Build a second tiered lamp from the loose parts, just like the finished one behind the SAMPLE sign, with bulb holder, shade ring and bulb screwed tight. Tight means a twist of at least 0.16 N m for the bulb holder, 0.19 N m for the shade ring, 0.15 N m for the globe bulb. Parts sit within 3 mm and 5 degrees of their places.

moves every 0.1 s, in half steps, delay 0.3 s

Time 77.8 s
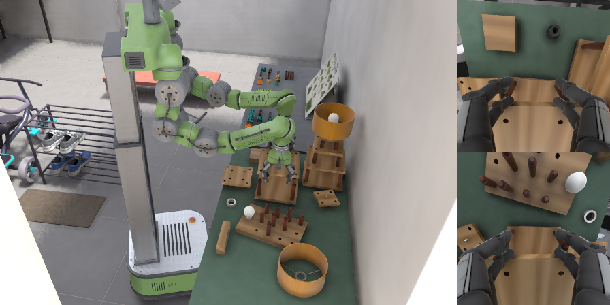C536 R554769569500600500402500518070t518457647i518543646m482544647r482457647e479727577 L564769625499600501598501482069t518543647i518457647m482457646r482544647e493713653

Rm500499500 Lm500499501r500499500
hold
Rr500499500
hold
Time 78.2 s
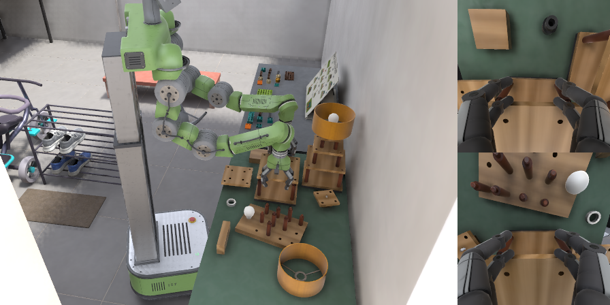C536 R553772568500600500402500521070t518457647i518543646m482543646r482457647e478729577 L565773624500600500598501480069t518543647i518457647m482456647r482543647e493713653

L495494495499502498500
R499496504502500499500 L495492495
R497494505504500499500 L495490495502502499500
Rm500499501 L495490495
R497496505504502499500 L495492495e497476497
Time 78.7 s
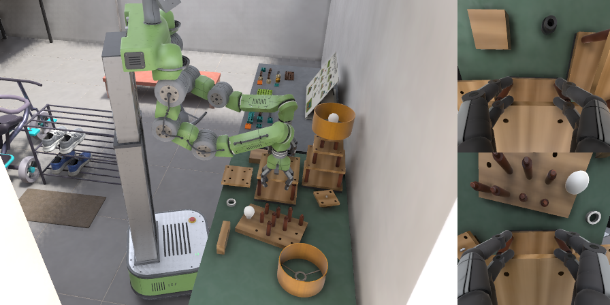C536 R553772568500600500402500520070t518457647i518543646m482543646r482457647e478729577 L565772624500600501598500479069t518543647i518457647m482457647r482543647e493713653

L495494495499500498500m500500499
hold
hold
L495496497500502500500
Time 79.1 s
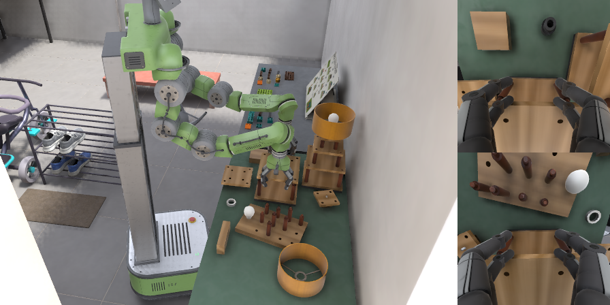C536 R553772568501600502402501521070t518457647i518543646m482543647r482457647e478729576 L565771624501600502598500480069t518543647i518457647m482457647r482543647e493713652

Rm500499499r500500499
Rr500501500
hold
R498498507500500500500 L493502498
R498500507498500501500m500498500 L493504498496502501500r500499499
R498504507 L493506498m500500501
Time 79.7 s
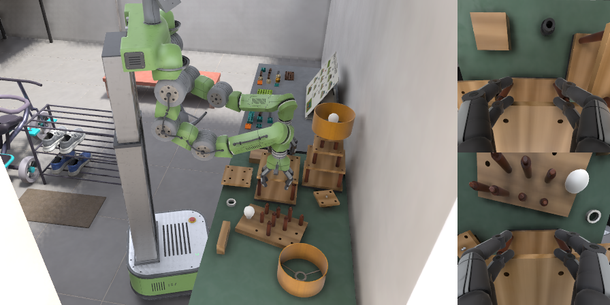C536 R553772568501600502402501521070t518457647i518543646m482543646r482457647e478729576 L565771624501600503598500479069t518543647i518457647m482457646r482543647e493713652

R498508507 L495508497
R499510504 L495512497
R499510504 L495512495r500499500
R499510504r500499500 L495512495
